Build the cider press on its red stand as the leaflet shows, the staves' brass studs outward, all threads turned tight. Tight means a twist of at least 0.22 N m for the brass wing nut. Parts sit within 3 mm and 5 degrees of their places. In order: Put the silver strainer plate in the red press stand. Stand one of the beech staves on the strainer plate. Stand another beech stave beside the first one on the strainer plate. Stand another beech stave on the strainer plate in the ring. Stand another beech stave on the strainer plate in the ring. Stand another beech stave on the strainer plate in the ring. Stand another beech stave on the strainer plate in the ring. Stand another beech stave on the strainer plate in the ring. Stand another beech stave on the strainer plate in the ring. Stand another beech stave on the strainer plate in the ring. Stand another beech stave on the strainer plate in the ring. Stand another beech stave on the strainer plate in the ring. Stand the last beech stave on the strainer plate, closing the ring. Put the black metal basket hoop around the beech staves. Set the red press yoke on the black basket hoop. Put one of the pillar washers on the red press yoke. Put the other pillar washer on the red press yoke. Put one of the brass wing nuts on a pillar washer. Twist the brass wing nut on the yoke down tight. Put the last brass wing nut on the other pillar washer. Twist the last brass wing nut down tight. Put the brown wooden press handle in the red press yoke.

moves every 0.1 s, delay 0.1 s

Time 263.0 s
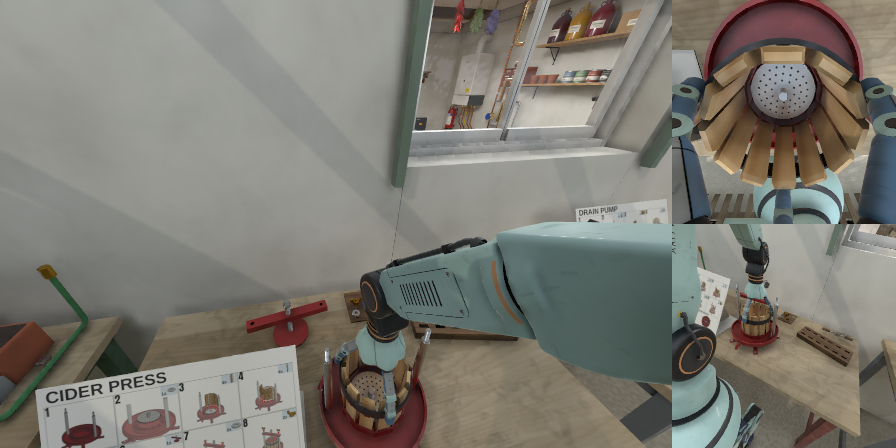C530 R523631316500600500595500468142t500413643i575543644m427541645e547513254

Rt500496499i503502498m497502499
Rt500491494i508505494m493505495
Rt500493495i509506493m493505494
Rt500497498i504503497
Ri500500501m498502498
hold
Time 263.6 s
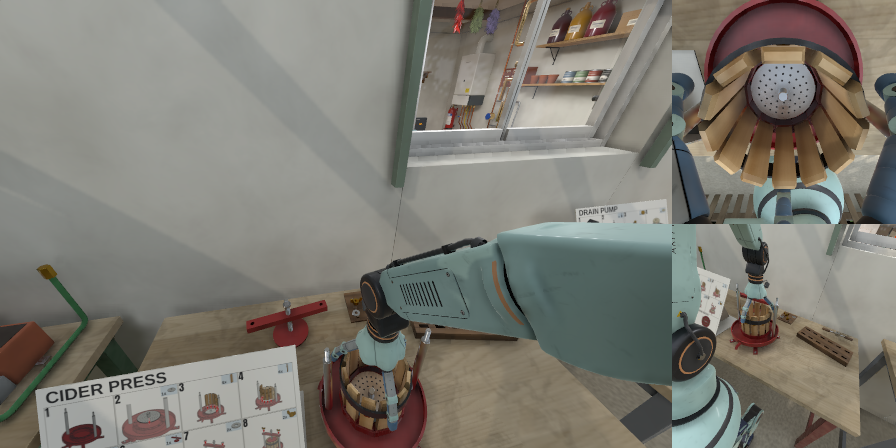C530 R523631316500600500595500468142t500406639i582548639m419546640e547513254

Rt500501501
R500496500i499499500
R500488500t500501500
R499482501
R495480503
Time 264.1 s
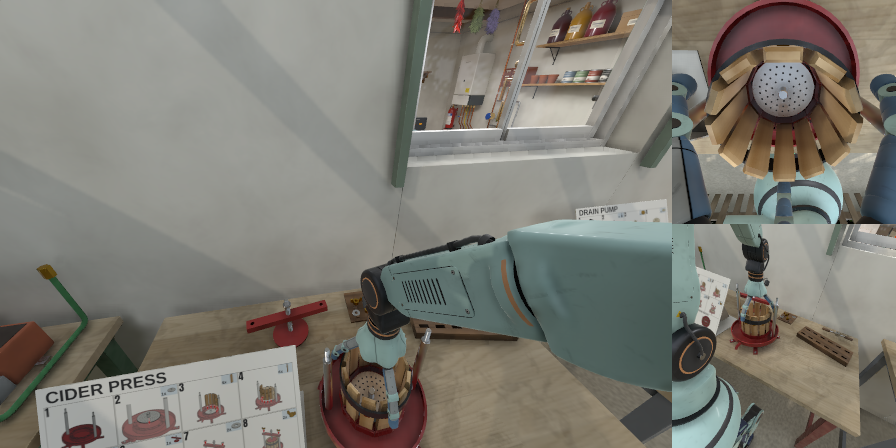C530 R523626316500600500595500468142t500407640i580546640m419547640e548512251

R490481506499499500500t500511507i491495507m510494507
R484482510m511494507
R479482513500499500500t500511505i489494505m511494505
R478484515500499500500t500508501i487493502m510494502
R477487516500498500500t500506500i490494500m511493500
